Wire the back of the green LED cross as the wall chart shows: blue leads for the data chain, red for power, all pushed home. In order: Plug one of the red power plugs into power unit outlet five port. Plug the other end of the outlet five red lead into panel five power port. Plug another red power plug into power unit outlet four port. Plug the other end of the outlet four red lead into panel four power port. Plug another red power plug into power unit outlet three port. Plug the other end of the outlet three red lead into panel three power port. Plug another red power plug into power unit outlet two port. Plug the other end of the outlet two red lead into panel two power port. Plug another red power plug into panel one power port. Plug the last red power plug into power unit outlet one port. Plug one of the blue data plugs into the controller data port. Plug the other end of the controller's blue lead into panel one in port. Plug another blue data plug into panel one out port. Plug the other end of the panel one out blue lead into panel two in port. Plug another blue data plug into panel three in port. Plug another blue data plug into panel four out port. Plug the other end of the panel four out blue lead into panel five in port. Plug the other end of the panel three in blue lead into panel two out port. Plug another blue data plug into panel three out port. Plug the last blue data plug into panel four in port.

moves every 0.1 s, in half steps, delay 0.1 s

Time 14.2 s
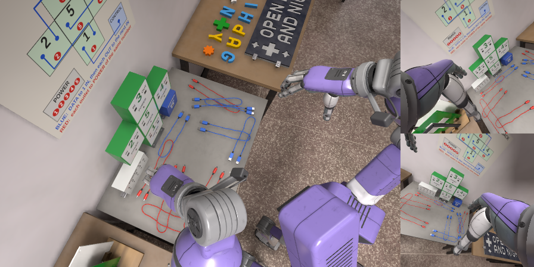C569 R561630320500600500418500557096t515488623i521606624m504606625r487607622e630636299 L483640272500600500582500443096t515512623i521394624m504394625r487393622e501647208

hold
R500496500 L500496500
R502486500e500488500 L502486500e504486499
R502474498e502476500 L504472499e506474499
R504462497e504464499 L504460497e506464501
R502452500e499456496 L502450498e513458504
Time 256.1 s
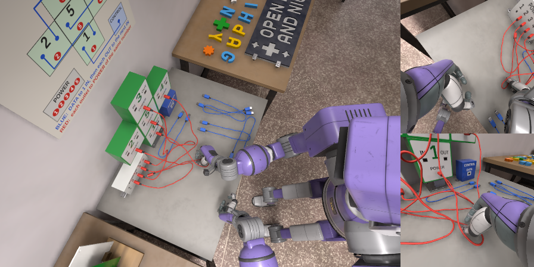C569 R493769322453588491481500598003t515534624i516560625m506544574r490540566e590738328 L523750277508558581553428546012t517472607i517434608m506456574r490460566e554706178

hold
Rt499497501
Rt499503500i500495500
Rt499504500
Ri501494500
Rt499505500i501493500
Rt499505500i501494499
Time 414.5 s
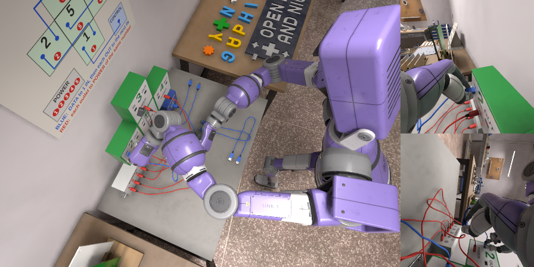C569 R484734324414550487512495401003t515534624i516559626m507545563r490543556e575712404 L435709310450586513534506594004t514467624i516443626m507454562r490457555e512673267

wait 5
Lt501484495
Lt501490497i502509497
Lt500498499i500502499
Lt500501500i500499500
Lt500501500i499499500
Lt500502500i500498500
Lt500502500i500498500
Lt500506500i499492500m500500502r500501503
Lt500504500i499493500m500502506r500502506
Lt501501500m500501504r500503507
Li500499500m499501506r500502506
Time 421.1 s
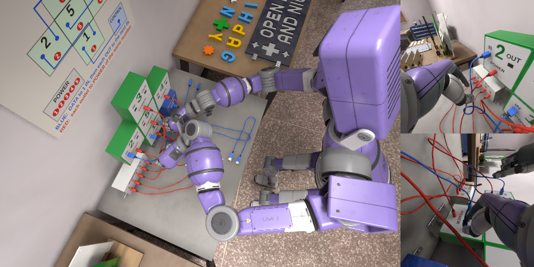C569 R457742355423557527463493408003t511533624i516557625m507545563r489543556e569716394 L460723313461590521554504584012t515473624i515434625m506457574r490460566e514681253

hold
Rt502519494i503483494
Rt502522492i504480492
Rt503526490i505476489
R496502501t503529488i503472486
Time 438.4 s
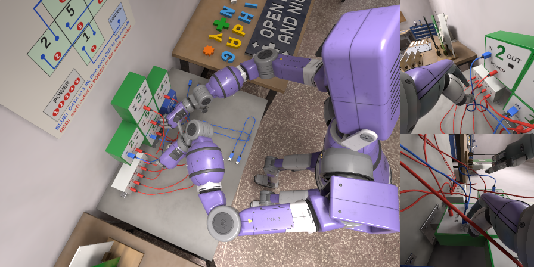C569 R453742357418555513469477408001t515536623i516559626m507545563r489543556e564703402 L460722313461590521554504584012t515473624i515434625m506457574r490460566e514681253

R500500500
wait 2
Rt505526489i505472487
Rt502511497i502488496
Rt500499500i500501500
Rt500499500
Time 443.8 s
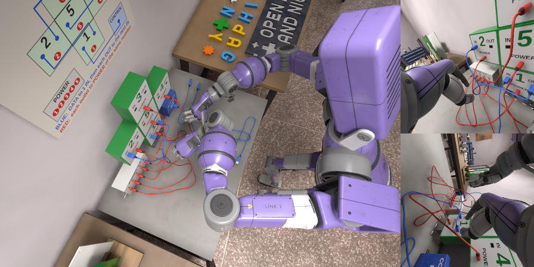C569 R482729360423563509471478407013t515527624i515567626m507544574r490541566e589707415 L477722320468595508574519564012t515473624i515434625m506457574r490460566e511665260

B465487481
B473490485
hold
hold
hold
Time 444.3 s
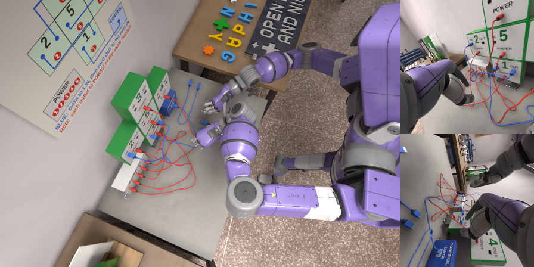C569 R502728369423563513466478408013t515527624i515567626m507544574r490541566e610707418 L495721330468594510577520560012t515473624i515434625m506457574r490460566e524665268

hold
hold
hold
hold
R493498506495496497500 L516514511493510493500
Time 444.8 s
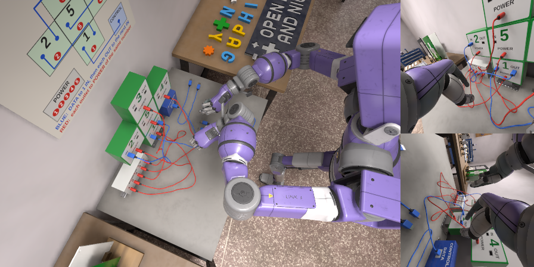C569 R500729368424563513466478408013t515527624i515567626m507544574r490541566e609707417 L493722329468594510577520561012t515473624i515434625m506457574r490460566e524665267

R489494515493492493500 L539528523485522487500
R481490526488488490500 L558540535478534482500
R475490529485486487500 L568548543472540481500
R474488532483484485500 L575554546468544482500e508510560
R475488529483484485500 L579556547466544482500e512510567
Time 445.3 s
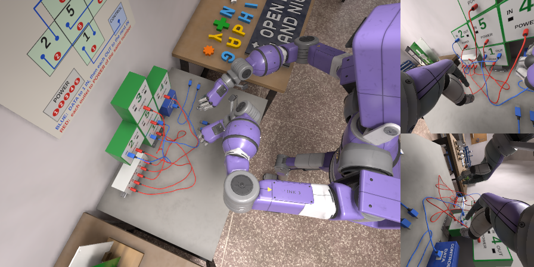C569 R496728372428569502472473408013t515527624i515567626m507544574r490541566e605701421 L504730335481598501590518539012t515473624i515434625m506457574r490460566e524667274

R475486528483484485500 L579554545465544487500e517512572
R475488528485484487500 L578556543463544489500
R480490522488486490500 L567554527460540492500
R487494515492490491500 L557556509456538495500e526548550
L546556487453534497500e526570527
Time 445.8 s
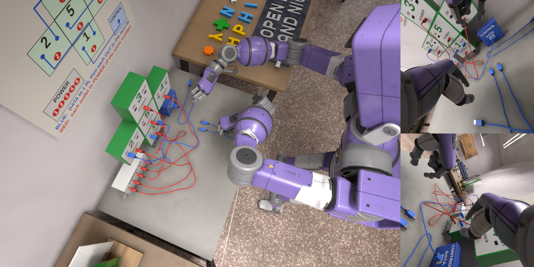C569 R490725379437576482481463409013t515527624i515567626m507544574r490541566e595700417 L524744345487595473599512496012t515473624i515434625m506457574r490460566e529672293

R498498502500498498500 L539556472451530500500e527580513
L534552465454528503500e529572511
L534550467456526505500e531564510
L527540472464520505500e527546511
L517526482476514505500e517520513
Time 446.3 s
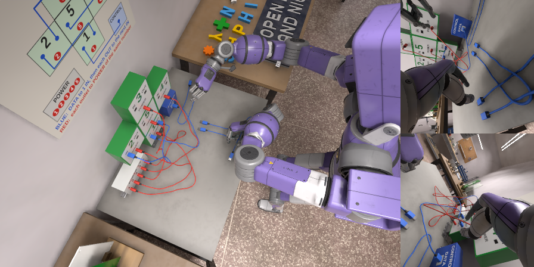C569 R490724380440577479483462409013t515527624i515567626m507544574r490541566e593699416 L534758337474576440594504465012t515473624i515434625m506457574r490460566e537690298

L508514490488508502500
hold
hold
hold
L500500502e500490508
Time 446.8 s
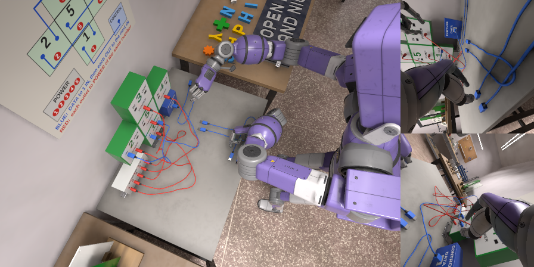C569 R490724380440577479483462409013t515527624i515567626m507544574r490541566e593699416 L536761335469569434591502459012t515473624i515434625m506457574r490460566e539693300

Le498470523
Le498456533
Le501452535
hold
Le502484512
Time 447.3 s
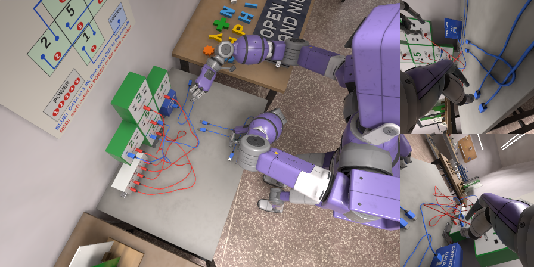C569 R490724380440577479483462409013t515527624i515567626m507544574r490541566e593699416 L536761335469569434591502458012t515473624i515434625m506457574r490460566e539685305

hold
hold
hold
L493514487500502500500e495516485
L487528476500506500500e491530467
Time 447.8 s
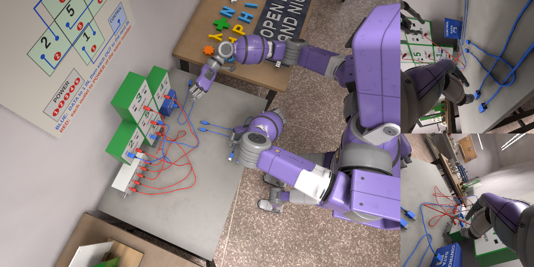C569 R490724380440577479483462409013t515527624i515567626m507544574r490541566e593699416 L536761335469569434591502459012t515473624i515434625m506457574r490460566e539683307

L484536471500506500500e492538461
L483534475500506500500e494536462
L487528484e498530472
R500500500 L488518492e500522482
L493508497
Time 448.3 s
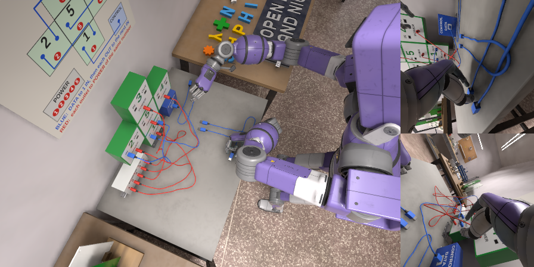C569 R490724380440577479483462409013t515527624i515567626m507544574r490541566e593699416 L532769329466569435589501455012t515473624i515434625m506457574r490460566e537691298

hold
L500502498
hold
Lt501498500i499501500
Lt501495500i500503500
hold
Lt501495500i500504500
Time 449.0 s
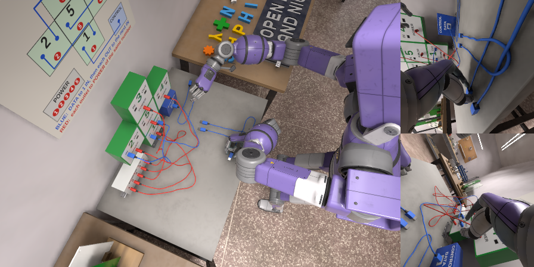C569 R490724380440577479483462409013t515527624i515567626m507544574r490541566e593699416 L532770329466569436589501455010t514471624i515435625m506457574r490460566e537692297

Lt501495500
Lt501495500i500504500
Lt501495500i500505500
Lt501495500i501505500
Lt502497499i501504499
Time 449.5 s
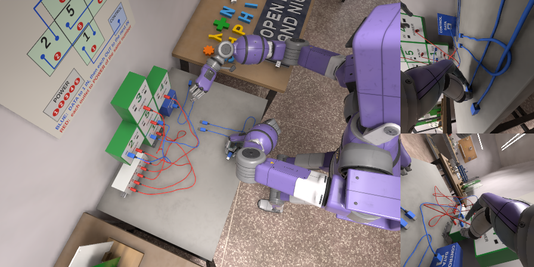C569 R490724380440577479483462409013t515527624i515567626m507544574r490541566e593699416 L532770329466569436589502455003t514465625i515438626m506457574r490460566e537692297

Lt502489496i502512496m500500498r500500498
Lt503482492i504520492m500500497r500500497
Lt503479492i504522491m500500497
Lm500500497r500500497
Lm500500497r500500497
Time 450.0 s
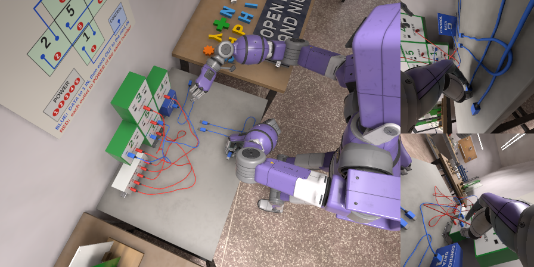C569 R490724380440577479483462409013t515527624i515567626m507544574r490541566e593699416 L531770329466568436589502455000t515463624i516439626m506457571r490460563e537692297

L502500500m500500497
L504488499m500500497r500500497e498504492
L506474499e494506481
L505460497t501487496i502515495m500500497r500499497e491502477
L505454497t501492498i501510497m500500497
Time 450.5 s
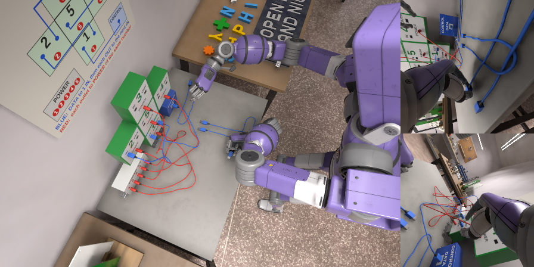C569 R490724380440577479483462409013t515527624i515567626m507544574r490541566e593699416 L532766329466569436589501455000t515463624i516439625m507456567r490460558e537693295

R498500500 L502462498498500502500m500500497
L502476500m500499497r500499499
L502486500
Lr499499499
Lr499499499
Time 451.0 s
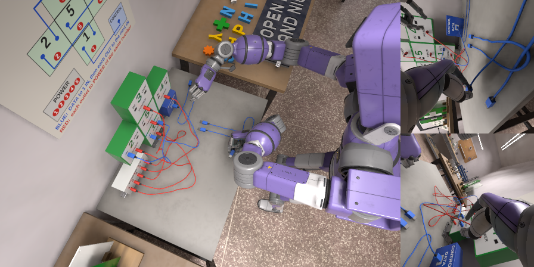C569 R489724380440577479483462409013t515527624i515567626m507544574r490541566e592699416 L533759328465568435589502455002t514465624i515439625m507455563r490458556e535691293

hold
hold
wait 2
R509502502502502500500 L499478504502500498500e491474508
R520504506504506501500 L498454509e484450511
R528506509507508503500 L498430513502502498500t502489497i502511497e482432512
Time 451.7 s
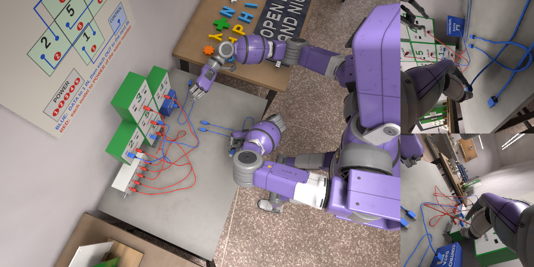C569 R490725380440577481482463409013t515527624i515567626m507544574r490541566e593699416 L533756329466569436589502455002t514465624i515439625m507455563r489457555e534689293

R533506512509508502500 L499416516503504495500t501490497i501510497e484422509
R535506511509510502500 L499410516503504495500t502489496e485422505
R537508511509510502500 L497408517503502495500t501490497e488424500
R537508511510510500500 L497410517501502496500i502511496e492420502
R535506513510510500500 L497408517501502496500t501487496i502513496e496410501
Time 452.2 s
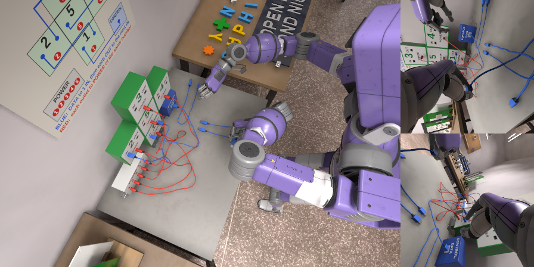C569 R499726383437577492474470408013t515527624i515567626m507544574r490541566e604698422 L532734333467572439588500452002t515464624i515439626m507455563r489457555e530670295

R535508511508508500500 L497410517501504494500t501490497i502510497e502408500
R535508511509508502500 L497406517503504495500e507400494
R535508511511508502500 L497408517503502495500e518390496
R535508511510510500500e524488509 L497408517501502496500e527386494
R535508511508510500500e534474518 L497410517501502496500e533396491
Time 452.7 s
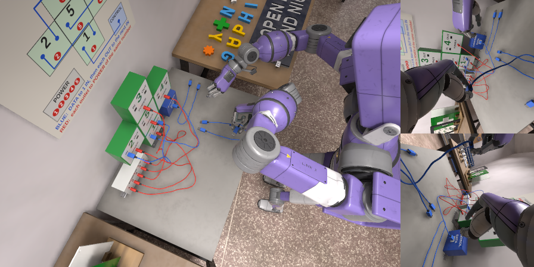C569 R508728387436577504467478408013t515527624i515567626m507544574r490541566e615694427 L532710337468574441586497449002t514464624i516439626m507455563r489457555e531644295

R535508513508510500500 L499408516503504493500e531410482
R533506514510508500500 L498410513503504493500e521434473
R528506509508506500500 L494410509505502493500e514452467
R524508507506506501500 L491414506505502493500e509462462
R522506508506506501500 L490418502507502493500e506468460
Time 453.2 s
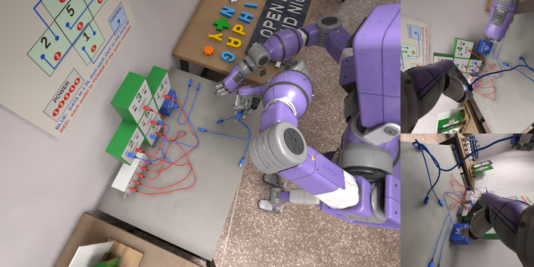C569 R517730390436576515460485410013t515527624i515567626m507544574r490541566e623688431 L531686341471578445584494447002t514464624i516439626m507455563r489457555e538623289

R520504508506506499500 L489414498507502493500e508468460
R520506506506506499500 L489416496506500491500e509472462
R520506506506504499500 L487416498506500491500i501510497e509476465
R520504508506504499500 L487418498506502491500t502489497i501511497e510478469
R520504508506506499500 L489414498508502490500t502490497i501510497
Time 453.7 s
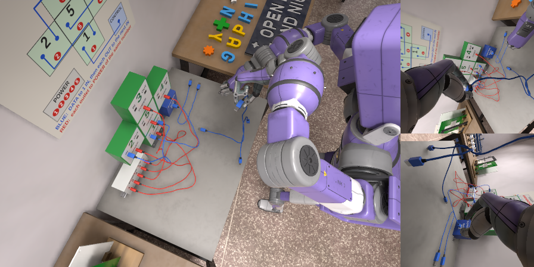C569 R522732393438575522456489411013t515527624i515567626m507544574r490541566e628686432 L528664341476583450583491445002t514464624i516439626m507455563r489457555e540615280

R520504506506506501500 L489418498508502490500i502511496
R520504506506504501500 L489418498506502491500t501491497i501510497
R520504506504504499500 L489416498506500491500
R520506506504504499500 L489416498506500491500t501489497i502511497
R518506507506506499500 L489418498507502493500e520476498
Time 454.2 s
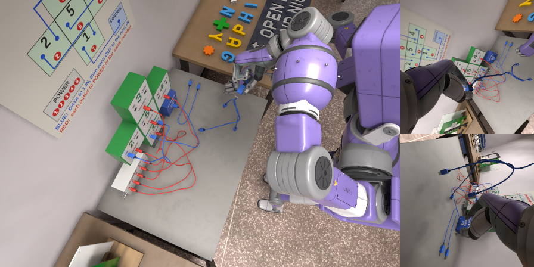C569 R527733395439574529452494413013t515527624i515567626m507544574r490541566e633683432 L526642340483588456581487443002t515464624i515439626m507455563r489457555e543610274

R518504507506506499500 L489418498507502493500t501488496i502514495e523476503
R520504506506504499500 L489418498506502491500t501486495i502516494e522478510
R520506506506504499500 L487418498506500491500t500491497i501510496e524482518
R518504507504504501500 L489424498505500493500t501489496i502512496e525480522
R513504505504504499500 L491446498503500495500t501486495i502514495e520486518
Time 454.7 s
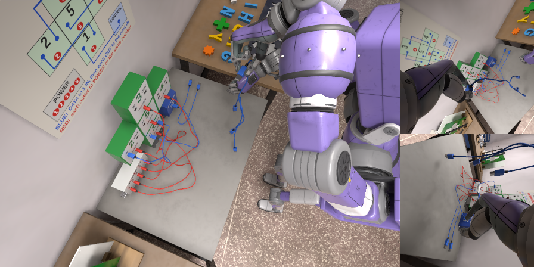C569 R532734396441572535448499415013t515527624i515567626m507544574r490541566e637681433 L523621340491592461579483441002t515464624i515439625m507455563r489457555e549605276

R509500504 L496462499504500497500t502484494i503516494
L498482500502500498500t501486495i502514495
Lt501491497i502510497
hold
hold
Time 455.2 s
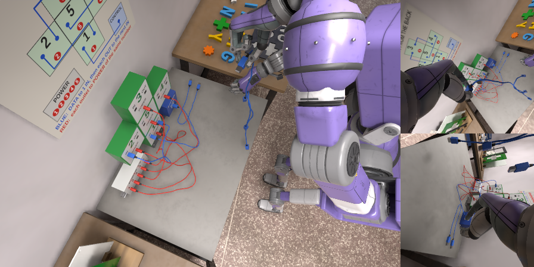C569 R534734397441572537447500415013t515527624i515567626m507544574r490541566e638680433 L523614340493593463579482441002t514464624i516439625m507455563r489457555e552602280

hold
hold
hold
hold
hold
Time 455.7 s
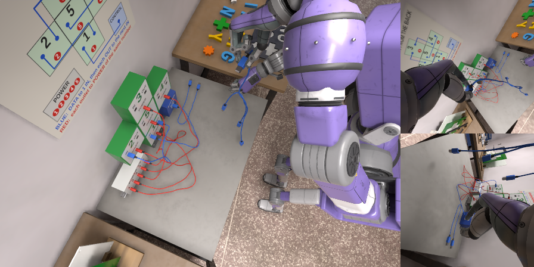C569 R534734397441572537447500415013t515527624i515567626m507544574r490541566e638680433 L523614340493593463579482441002t514464624i516439625m507455563r489457555e552602280

hold
hold
hold
hold
hold
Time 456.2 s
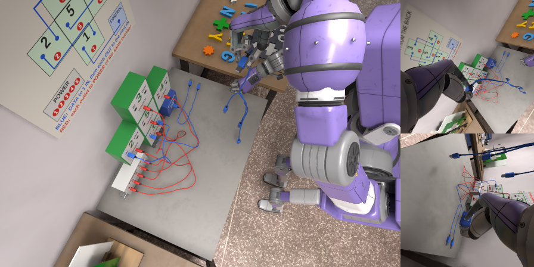C569 R534734397441572537447500415013t515527624i515567626m507544574r490541566e638680433 L523614340493593463579482441002t514464624i516439625m507455563r489457555e552603280

hold
hold
hold
hold
hold
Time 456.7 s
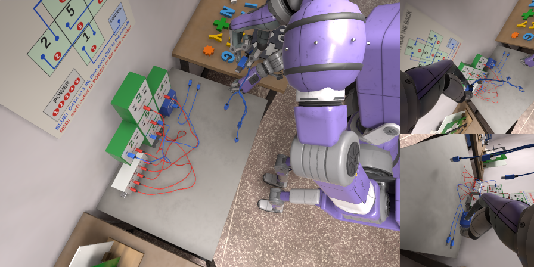C569 R534734397441572537447500415013t515527624i515567626m507544574r490541566e638680433 L523614340493593463579482441002t514464624i516439625m507455563r489457555e552603280

hold
hold
hold
hold
hold
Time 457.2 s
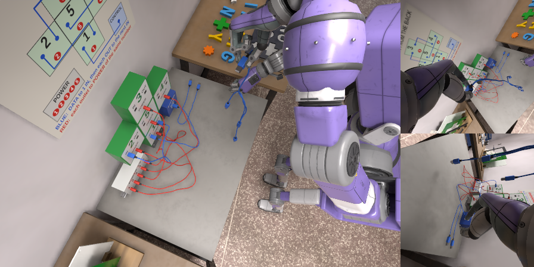C569 R534734397441572537447500415013t515527624i515567626m507544574r490541566e638680433 L523614340493593463579482441002t514464624i516439625m507455563r489457555e552603280

hold
hold
hold
hold
hold
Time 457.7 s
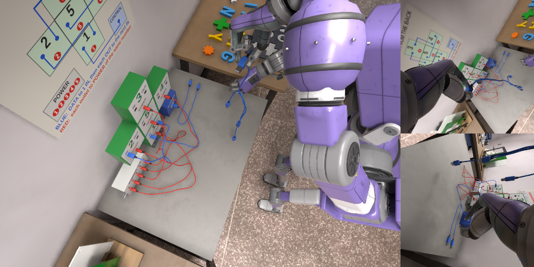C569 R534734397441572537447500415013t515527624i515567626m507544574r490541566e638680433 L523614340493593463579482441002t514464624i516439625m507455563r489457555e552603280

hold
hold
hold
hold
hold
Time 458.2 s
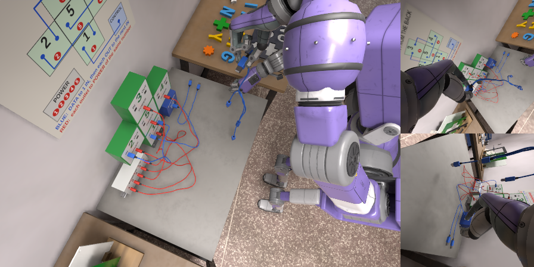C569 R534734397441572537447500415013t515527624i515567626m507544574r490541566e638680433 L523614340493593463579482441002t514464624i516439625m507455563r489457555e552603280

hold
hold
hold
hold
hold
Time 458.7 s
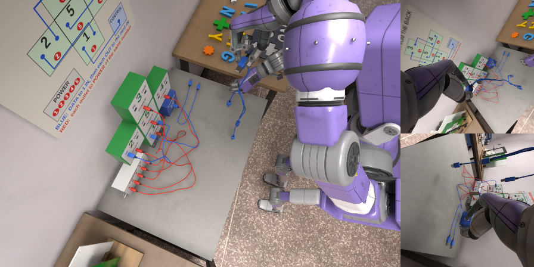C569 R534734397441572537447500415013t515527624i515567626m507544574r490541566e638680433 L523614340493593463579482441002t514464624i516439625m507455563r489457555e552603280

hold
hold
hold
hold
hold
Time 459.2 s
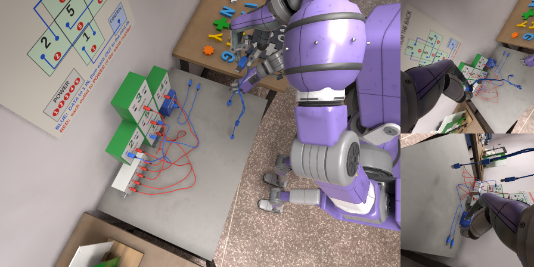C569 R534734397441572537447500415013t515527624i515567626m507544574r490541566e638680433 L523614340493593463579482441002t514464624i516439625m507455563r489457555e552603280

hold
hold
hold
Lt502491497i501510497
hold
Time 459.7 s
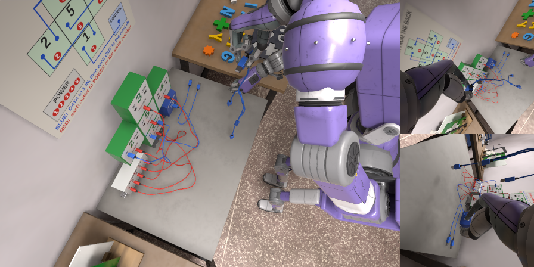C569 R534734397441572537447500415013t515527624i515567626m507544574r490541566e638680433 L523614340493593463579482441002t514464624i516439625m507455563r489457555e552603280

hold
hold
hold
hold
hold
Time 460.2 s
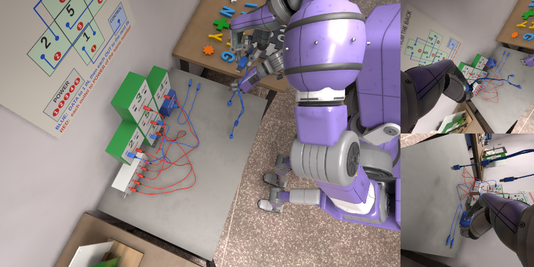C569 R534734397441572537447500415013t515527624i515567626m507544574r490541566e638680433 L523614340493593463579482441002t515464624i516439625m507455563r489457555e552603280

hold
hold
hold
hold
hold
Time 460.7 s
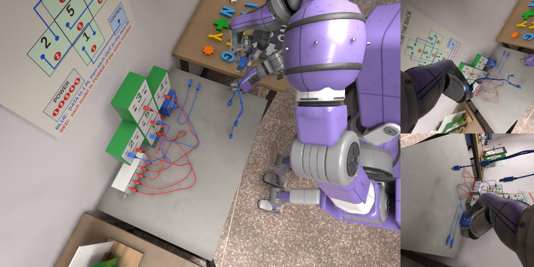C569 R534734397441572537447500415013t515527624i515567626m507544574r490541566e638680433 L523614340493593463579482441002t516464624i516439625m507455563r489457555e552603280

hold
hold
hold
hold
Lt500491498
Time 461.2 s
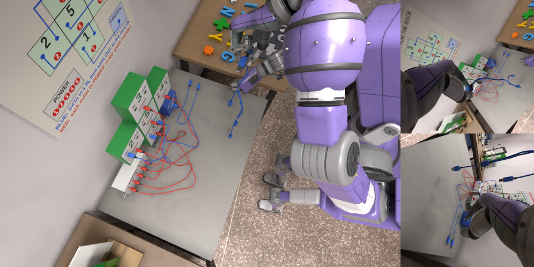C569 R534734397441572537447500415013t515527624i515567626m507544574r490541566e638680433 L523614340493593463579482441002t516464624i516439625m507455563r489457555e552603280

hold
hold
hold
hold
hold
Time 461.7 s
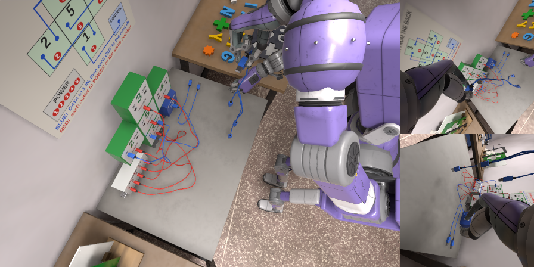C569 R534734397441572537447500415013t515527624i515567626m507544574r490541566e638680433 L523614340493593463579482441002t515464624i516439625m507455563r489457555e552603280

hold
hold
hold
hold
hold
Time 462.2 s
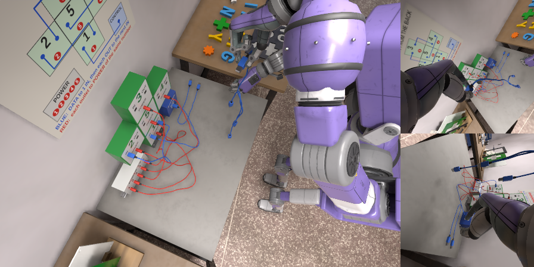C569 R534734397441572537447500415013t515527624i515567626m507544574r490541566e638680433 L523614340493593463579482441002t515464625i516439625m507455563r489457555e552603280

hold
hold
hold
hold
hold
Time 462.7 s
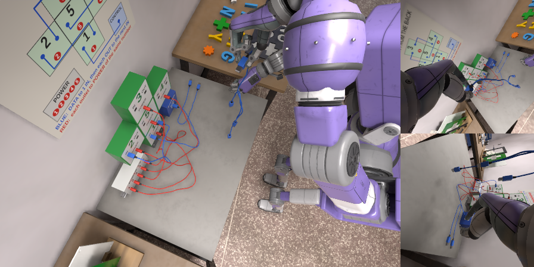C569 R534734397441572537447500415013t515527624i515567626m507544574r490541566e638680433 L523614340493593463579482441002t515464625i516439625m507455563r489457555e552603280

hold
hold
Lt499491497
hold
hold
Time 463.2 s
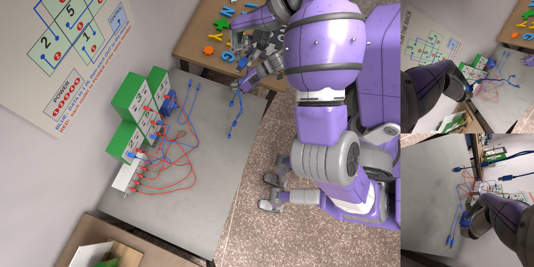C569 R534734397441572537447500415013t515527624i515567626m507544574r490541566e638680433 L523614340493593463579482441002t514464624i516439625m507455563r489457555e552603280

hold
hold
hold
hold
hold
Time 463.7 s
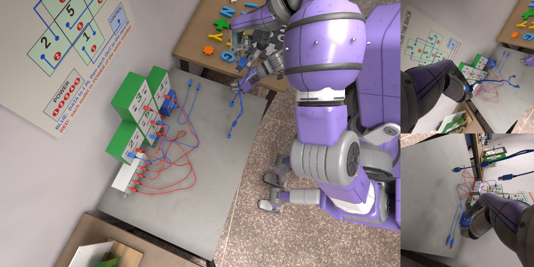C569 R534734397441572537447500415013t515527624i515567626m507544574r490541566e638680433 L523614340493593463579482441002t513464624i516439625m507455563r489457555e552603280

Lt502491497
hold
hold
hold
hold
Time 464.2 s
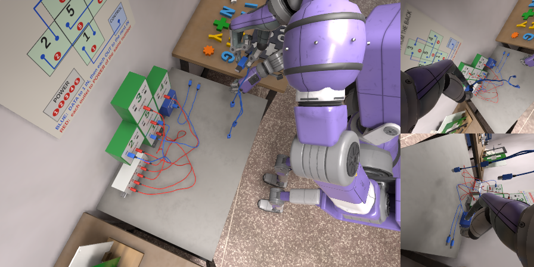C569 R534734397441572537447500415013t515527624i515567626m507544574r490541566e638680433 L523614340493593463579482441002t514464624i516439625m507455563r489457555e552603280

hold
hold
hold
hold
hold
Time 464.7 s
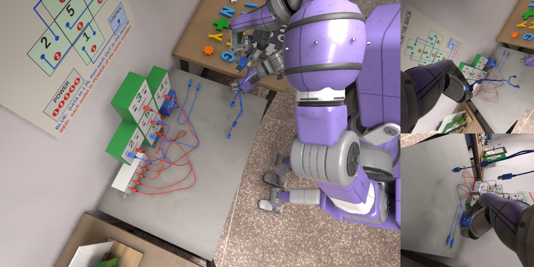C569 R534734397441572537447500415013t515527624i515567626m507544574r490541566e638680433 L523614340493593463579482441002t514464624i516439625m507455563r489457555e552603280

hold
hold
hold
hold
hold
